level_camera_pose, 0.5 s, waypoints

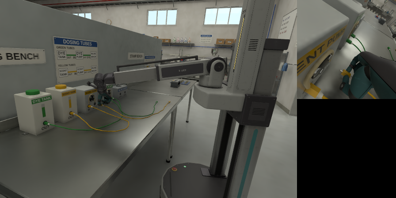R -321 399 1144, -22 97 -8, 36 16 92, 0, tips 18 36 103, 18 60 105, 7 33 70, -8 29 63, -17 31 56. Base. Camera 443, 2 27 96, 100 -6 0
R420600536478597492536516592000t500500500i500500500m500500500r500500500l500500500 B500500500

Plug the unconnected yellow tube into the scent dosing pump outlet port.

R412600540479597491534516593000t500507494i502492496r499500499l500500501
